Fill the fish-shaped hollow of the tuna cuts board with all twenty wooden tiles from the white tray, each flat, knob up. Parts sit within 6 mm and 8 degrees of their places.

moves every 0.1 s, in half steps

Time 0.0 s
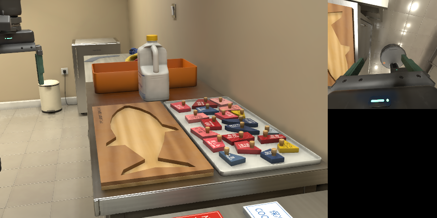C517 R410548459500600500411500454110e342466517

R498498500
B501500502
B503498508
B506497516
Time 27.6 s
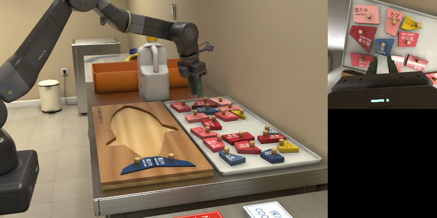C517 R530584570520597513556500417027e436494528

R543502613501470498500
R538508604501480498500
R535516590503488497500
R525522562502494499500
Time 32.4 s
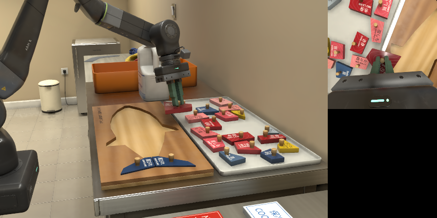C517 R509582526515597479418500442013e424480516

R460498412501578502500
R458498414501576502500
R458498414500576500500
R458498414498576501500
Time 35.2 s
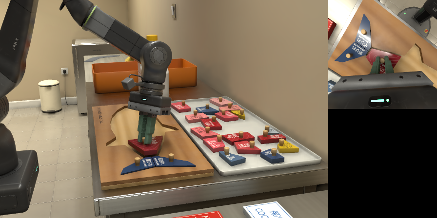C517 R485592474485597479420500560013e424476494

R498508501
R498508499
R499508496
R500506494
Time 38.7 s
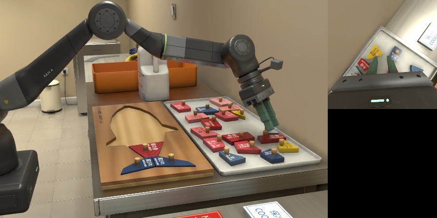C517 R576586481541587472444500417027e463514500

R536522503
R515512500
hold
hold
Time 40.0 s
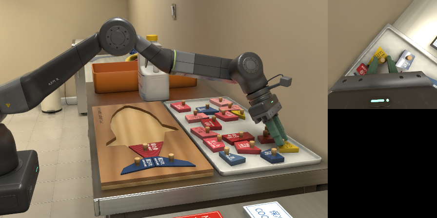C517 R582597481542586473446500416027e467522500

hold
hold
hold
hold
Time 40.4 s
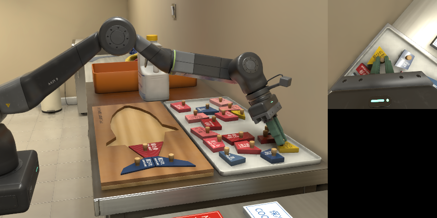C517 R581597481542586473446500416013e467522500

R498498501
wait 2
R498478501
R496458501
R480438501
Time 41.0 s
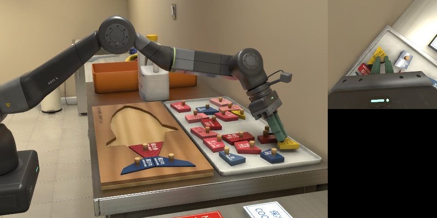C517 R581593481542586473446500416012e467521500

R459432503
R424442504
R394466506500498500500
R378484508500496500500
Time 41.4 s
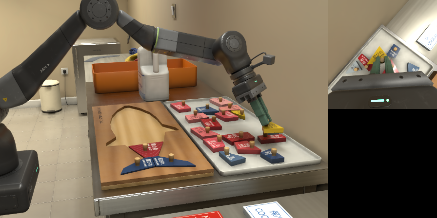C517 R567582482543586473447500415012e454502500

R374496509501494502500
R374502509501494502500
R375500507501496502500
R375500507501496502500
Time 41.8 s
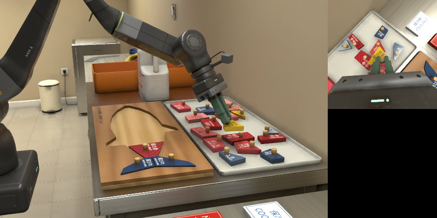C517 R540581484544586475450501413012e435484499

R374500507501494502500
R374500507501494502500
R375500507500494500500
R376500509500494500500
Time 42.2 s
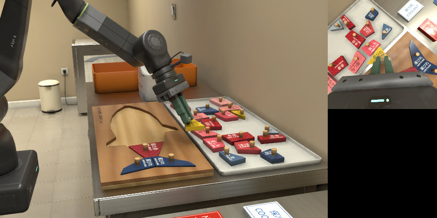C517 R513581485545586477454501411012e416472497

R376500509501494502500
R375500507501494502500
R375500507
R375500507500496500500
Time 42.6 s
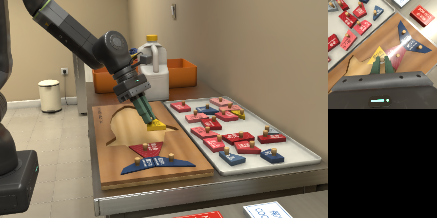C517 R486581487546586479458501409012e396465494

R380504508500496500500
R392518506501496502500
R412532505
R449538501
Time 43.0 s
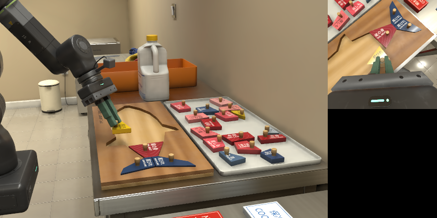C517 R463584488546586480460500408012e381463491

R480538501
R496526501
R500510500
hold
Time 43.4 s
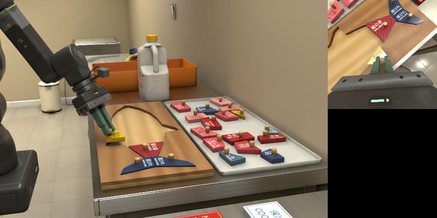C517 R461590489546587481460500408012e385463491

hold
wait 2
R502500499
hold
hold
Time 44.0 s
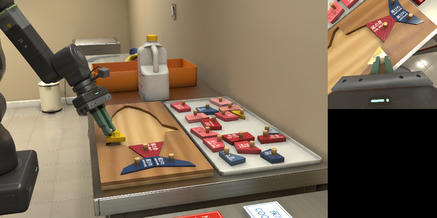C517 R461590488546587481460500408012e385463492

hold
R500502500
R502504499498500499500
R502508501
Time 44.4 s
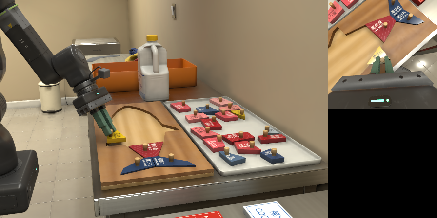C517 R461591488546586480460500408012e386463492

R501510502
R500510500
R498510499
R497510497
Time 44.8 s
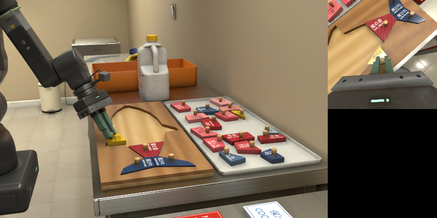C517 R461593488546586480460500408012e389464492

R497508495
R497506495
R497506497
R498506499500502500515
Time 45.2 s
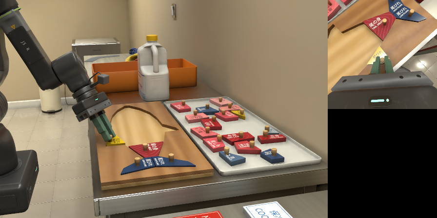C517 R461594488546586480460500408012e391464491

hold
R499500498
hold
hold
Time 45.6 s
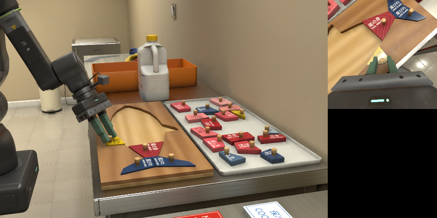C517 R460595487546586479460500409027e392464491

hold
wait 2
R500480500
R506460500
R527452507501504502500
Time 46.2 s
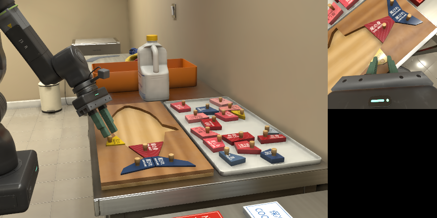C517 R462589488546586479459500409027e386463491

R554458516502512506500
R588472526508532512500
R610488530512552520500
R618498537516564522500
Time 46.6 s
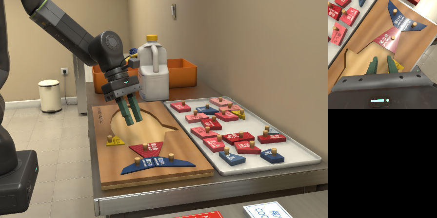C517 R481584493530592474436500423027e396466497

R618500539522570521500
R617500535526572518500
R619498532529572515500
R619498534530572511500
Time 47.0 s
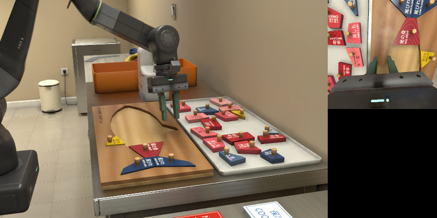C517 R507584501505599484405500468027e423477503

R619500532529568507500
R610508530523554502500
R594516526516538500500
R565522520510520497500
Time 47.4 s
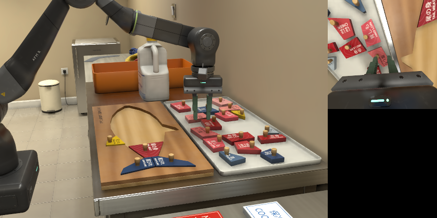C517 R529588507499600499400499503027e443491505

R538524510
R513514503
R502504499
hold
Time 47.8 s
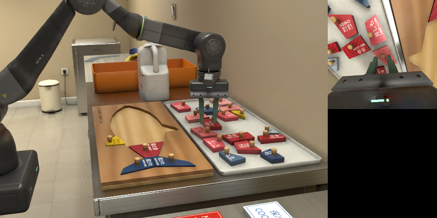C517 R532590508500600500400500504027e447495505

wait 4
R496498501
hold
hold
hold
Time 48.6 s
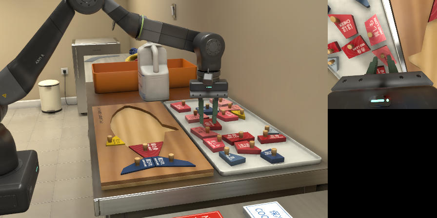C517 R532590508500600500400500504027e447495505

R498516499
R497534497
R497536497
R498526499
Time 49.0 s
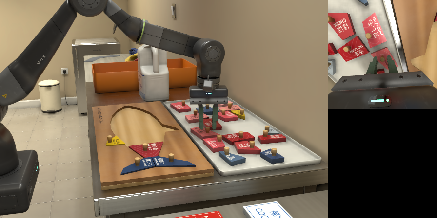C517 R532596508500600500400500504027e448497505

R498512501
hold
hold
R498498499502502499473
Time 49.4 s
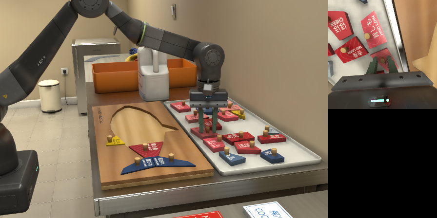C517 R532598508500600500400500504027e449497506

hold
R498498499500500500500
hold
hold
hold
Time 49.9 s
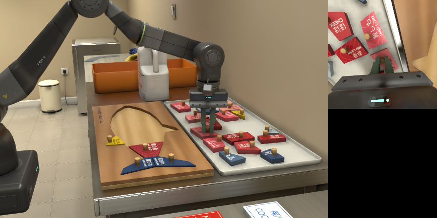C517 R532598508500600500400500505013e449497505

R500482500
R498462499
R485440498500496500500
R467434494500488500500
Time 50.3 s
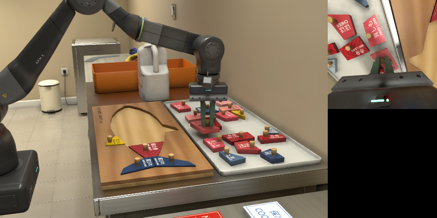C517 R531591508500600500400500504013e446494505

R452444490500468500500
R443464488500446500500
R445482488500432500500
R450492491500428500500
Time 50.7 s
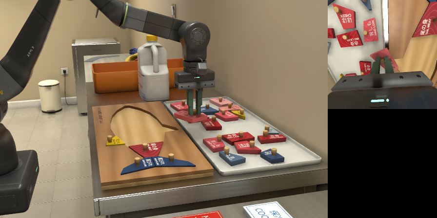C517 R520582506501600500405501468013e436485503

R456498491500426500500
R456498491498424501500
R456498491498424501500
R456498491501424502500
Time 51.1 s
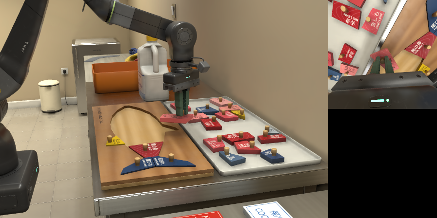C517 R511582504501600500437500423013e429480501

R456498491501424502500
R456498491500424500500
R456498491500424500500
R456498491500424500500
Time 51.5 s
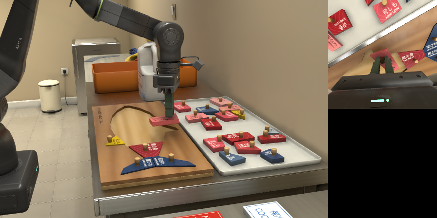C517 R502582502500600500489500401013e422476500

R456498491500424500500
R457500493500424500500
R457498493500424500500
R456498491498424501500
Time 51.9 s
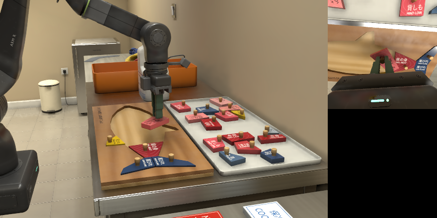C517 R493582500500600500544500410013e416472498

R456498491498424501500
R454500492500424500500
R452502490500424500500
R447504489500424500500
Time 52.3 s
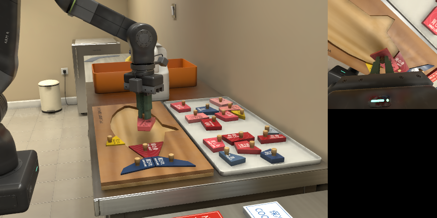C517 R483583498500600500586500448013e408469497

R439516490500436500500
R437528488500452500500
R458534491500474500500
R482534496
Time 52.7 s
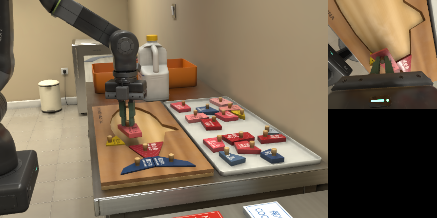C517 R472588496500600500598500482013e403467495

R496524499
R498508499500500500500
hold
hold
